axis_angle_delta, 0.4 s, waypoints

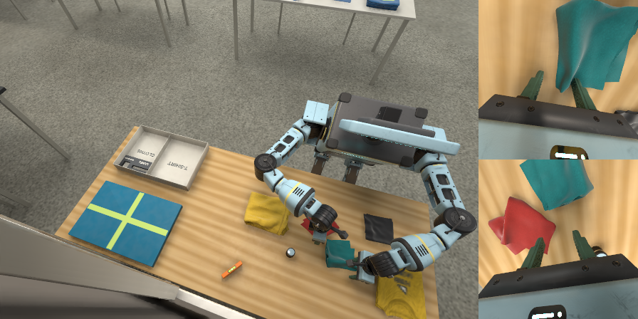R 542 -103 88, 1 15 -99, 100 -1 0, 55. L 614 75 16, -1 -13 -99, -100 1 1, 56. Base. Camera 908 -321 1136, -51 -19 -84, -32 95 -2

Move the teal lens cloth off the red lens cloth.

right position: 0.0 0.0 0.0
left position: 0.0 0.3 3.3; rotation: -0.03 -1.00 0.00 0.1; gripper: 5.6
base: 0.0 0.0 0.0
